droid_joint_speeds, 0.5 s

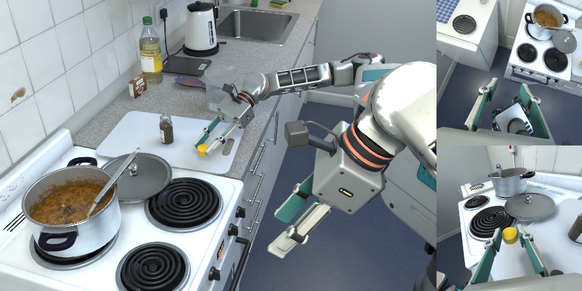R joints 99 135 -108 110 -51 50 -90, 334 -655 79, 85 28 -44, 33 -94 4, 38. L joints 120 14 -76 97 -111 104 17, 473 -59 346, 33 -32 -89, -65 -76 3, 58. Torso joints 291. Camera 756 296 807, -36 -74 -57, -90 44 0

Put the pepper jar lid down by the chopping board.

[0.18, 0.01, -0.22, -0.22, 0.06, 0.08, -0.23, 0.80, 0.00, 0.00, 0.01, 0.00, -0.01, 0.01, -0.01, 0.60, -0.001]
